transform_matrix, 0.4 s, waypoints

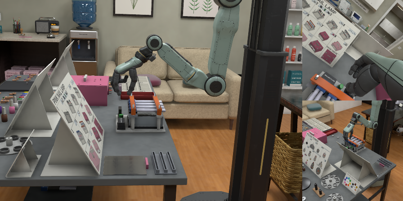R 523 8 163, 4 0 -100, 100 0 4, 25, tips 19 34 149, 30 78 150, 8 78 150, -13 48 80. Base. Camera 557 1608 577, -10 -96 -27, -100 9 4
matrix: -0.003 0.999 0.035 0.523 1.000 0.003 -0.001 0.008 -0.001 0.035 -0.999 0.163; gripper: 0.025; thumb: 0.019 0.034 0.149; index: 0.030 0.078 0.150; middle: 0.008 0.078 0.150; ring: -0.013 0.048 0.080
base: 0.000 0.000 0.000

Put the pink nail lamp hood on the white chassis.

matrix: -0.003 0.999 0.034 0.592 1.000 0.003 -0.001 -0.133 -0.001 0.034 -0.999 0.168; gripper: 0.026; thumb: 0.020 0.034 0.149; middle: 0.008 0.079 0.150; ring: -0.013 0.049 0.079
